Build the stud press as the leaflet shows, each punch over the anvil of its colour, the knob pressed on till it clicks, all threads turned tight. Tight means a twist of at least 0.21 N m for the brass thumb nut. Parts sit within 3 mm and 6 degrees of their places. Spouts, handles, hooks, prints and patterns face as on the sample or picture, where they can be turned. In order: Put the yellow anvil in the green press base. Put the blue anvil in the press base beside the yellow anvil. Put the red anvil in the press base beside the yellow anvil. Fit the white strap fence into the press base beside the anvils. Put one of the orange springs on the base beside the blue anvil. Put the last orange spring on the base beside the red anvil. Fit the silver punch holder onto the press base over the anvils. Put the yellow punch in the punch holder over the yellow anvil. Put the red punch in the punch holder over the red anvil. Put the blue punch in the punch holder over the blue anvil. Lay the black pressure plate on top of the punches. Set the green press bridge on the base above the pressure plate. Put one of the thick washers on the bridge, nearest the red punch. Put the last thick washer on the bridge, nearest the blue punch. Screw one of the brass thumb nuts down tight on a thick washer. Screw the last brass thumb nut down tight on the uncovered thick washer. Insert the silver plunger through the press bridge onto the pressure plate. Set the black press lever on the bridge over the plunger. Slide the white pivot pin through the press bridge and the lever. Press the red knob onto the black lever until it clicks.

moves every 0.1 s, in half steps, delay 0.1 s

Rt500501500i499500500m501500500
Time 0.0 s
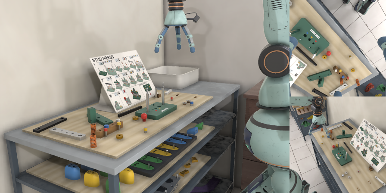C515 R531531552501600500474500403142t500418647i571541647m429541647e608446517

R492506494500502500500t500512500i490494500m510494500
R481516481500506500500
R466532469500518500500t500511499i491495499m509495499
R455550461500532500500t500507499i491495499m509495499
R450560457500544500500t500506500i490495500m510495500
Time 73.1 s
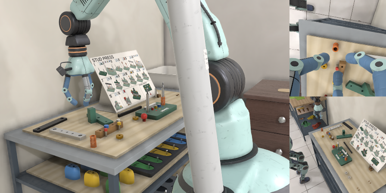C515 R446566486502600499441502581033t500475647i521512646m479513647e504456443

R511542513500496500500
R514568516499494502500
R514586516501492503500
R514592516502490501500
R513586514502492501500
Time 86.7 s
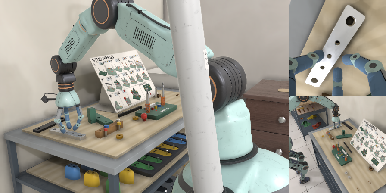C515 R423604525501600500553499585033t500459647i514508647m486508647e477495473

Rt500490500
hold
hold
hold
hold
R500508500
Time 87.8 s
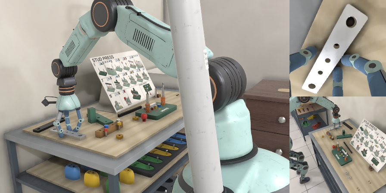C515 R423608525501600500553500585038t500451647i514508647m486508646e476497474

hold
R500502500t500505499i496498500m504498500
R500504500
Rt500505500i496498500m504498500
Rt500505500i496498500m504498500
Rt500505500i496498500m504498500
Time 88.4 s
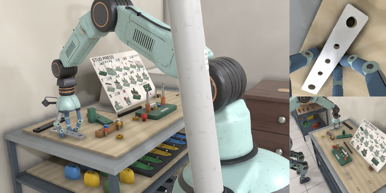C515 R423608525500600500553500585028t500457647i510506646m490506646e476497474

Rt500501500i496498500m504498500
Rt500499500i496497500m500499500
R500494500t500501499i499499499m501499499
R501484498t500513497i488493492m512493492
R500478500t500523494i477486481m524486482
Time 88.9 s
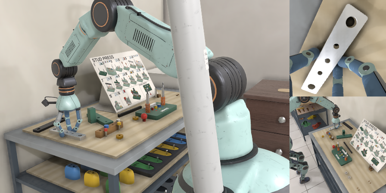C515 R423606525500600500553500585022t500458646i506504646m493504646e477496474

R500480500t500528491i472484475m529483475
R500488500i472487478m528487478
Rt500511496i470491478m530491478
Rt500492507i499509505m501509505
hold
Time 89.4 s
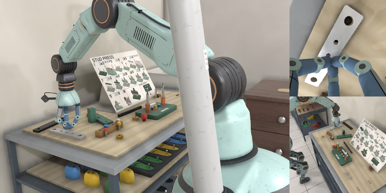C515 R423603525501600500553500585008t500480642i505493644m495494644e477495473

Rt500495505
Rt500502502
Rt500505500i497501499m503501499
Rt500506500
Rt500506500
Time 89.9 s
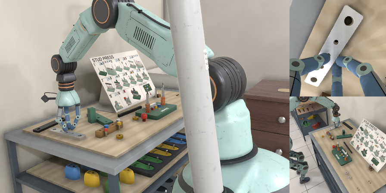C515 R423603525501600500553500585008t500478647i507502648m494502648e477495473

Rt500505500
Rt500505500
Rt500506500
Rt500505500
Rt500505500
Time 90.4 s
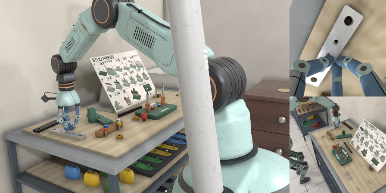C515 R423603525501600500553500585002t500488647i507502648m494502648e477495473

Rt500506500
Rt500506500
Rt500506499
Rt500491498i507505500m493504500
Rt500491498m493504500
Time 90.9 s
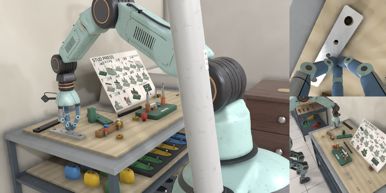C515 R423603525501600500553500585000t500492648i507504648m493504648e477495473

Rt500491498i507504500m493504500
Rt500486501i503502499m497502499
Rt500484502
Rt500483502
Rt500483500
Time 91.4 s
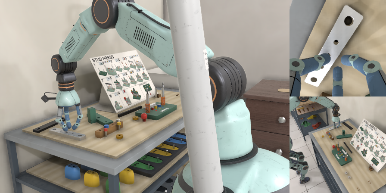C515 R423603525501600500553500585023t500471647i513508647m487507647e477495473

Rt500483500
Rt500487499
hold
hold
hold
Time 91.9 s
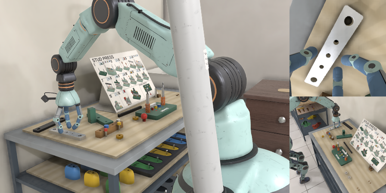C515 R423603525501600500553500585037t500451647i513508647m487507647e477495473

R498510499
R499518497
R499522497
R500518500
R500512500
